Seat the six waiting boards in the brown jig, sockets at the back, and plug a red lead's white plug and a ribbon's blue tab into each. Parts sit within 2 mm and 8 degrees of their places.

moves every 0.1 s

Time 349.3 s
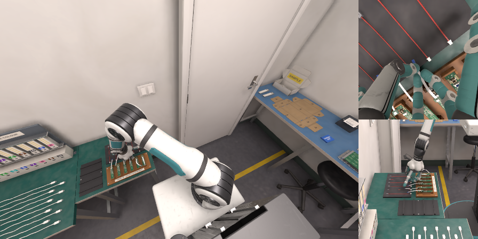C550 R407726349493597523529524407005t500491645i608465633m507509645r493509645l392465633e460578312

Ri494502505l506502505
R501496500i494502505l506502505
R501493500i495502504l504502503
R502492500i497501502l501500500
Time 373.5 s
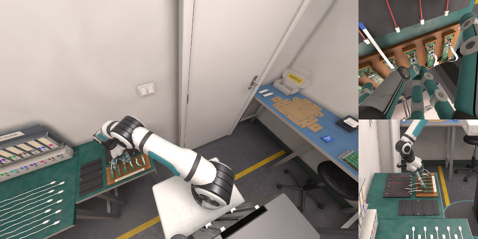C550 R411717336544586475562451439000t500494648i598468640m506503650r495503650l402468641e454598316

R501498499500498500500
R501498499500497500500
R501498499500498500500
hold
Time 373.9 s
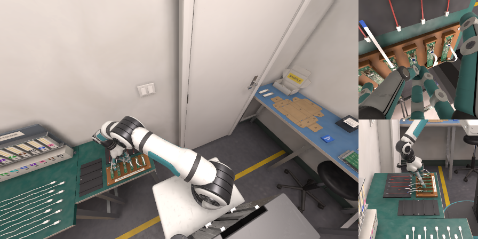C550 R411717336545586476564450441000t500494648i598468640m506503650r495503650l402468641e454598316

hold
hold
hold
R501499499500500499500
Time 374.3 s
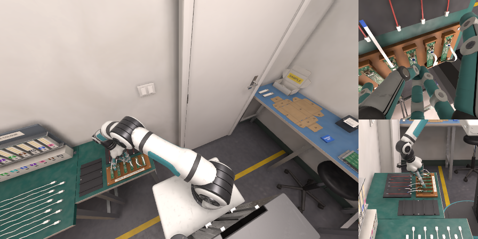C550 R411716336545586476564450441000t500494648i598468640m506503650r495503650l402468641e454598316

R501499499500501497500
R501499498500501497500
R500499498500501498500
R501499498500501498500
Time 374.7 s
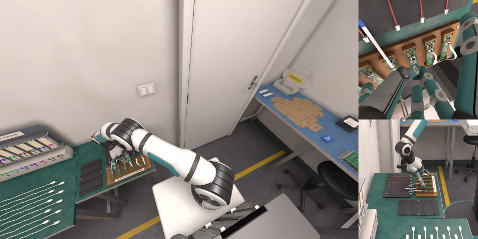C550 R411716335548584476561448440000t500494648i598468640m506503650r495503650l402468641e453601315

R502500498500501498500
hold
hold
R501500500
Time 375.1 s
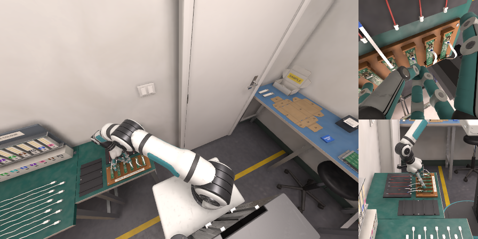C550 R411717335550583475559447440000t500494648i598468640m506503650r495503650l402468641e453602315

hold
hold
R501499500
hold
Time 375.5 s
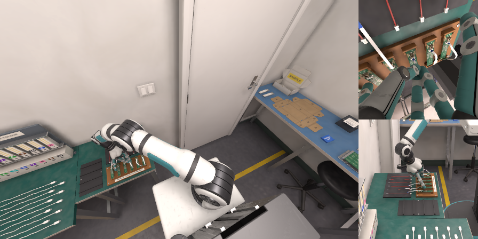C550 R411717335550583475559447440000t500494648i598468640m506503650r495503650l402468641e453603316

hold
hold
hold
hold
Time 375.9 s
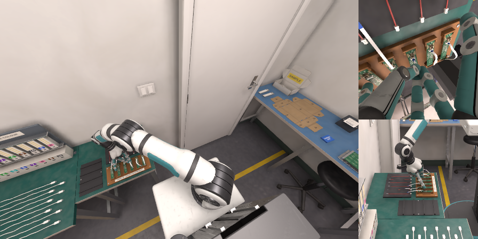C550 R411717335550583475559447440000t500494648i598468640m506503650r495503650l402468641e453603316

hold
R502497499
R502496499
hold
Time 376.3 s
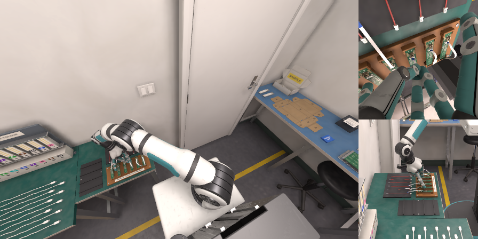C550 R411717335550583475559447440000t500494648i598468640m506503650r495503650l402468641e453602315

R501498500
hold
hold
hold
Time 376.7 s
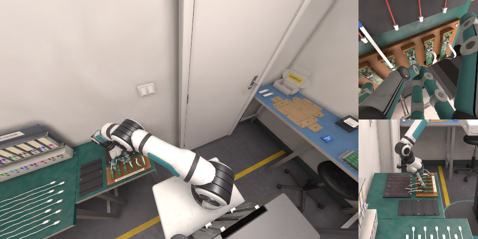C550 R411716335550583475559447440000t500494648i598468640m506503650r495503650l402468641e453602316

hold
R502498499500501502500
R503497500500502505500
R504496501500503506500
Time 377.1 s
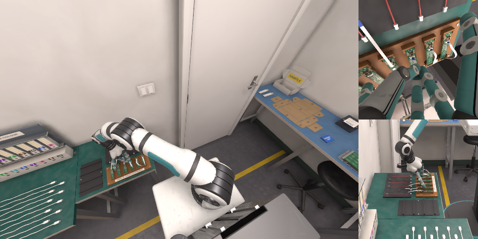C550 R411716335548584475560448439000t500494648i598468640m506503650r495503650l402468641e454599316

R504496501500502505500
R502497501500501503500
R500498501
R499499501
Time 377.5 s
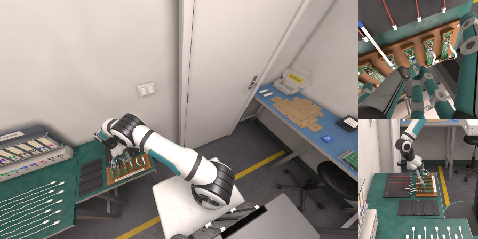C550 R411715336542587473561451438000t500494648i598468640m506503650r495503650l402468641e455595317

hold
hold
hold
hold
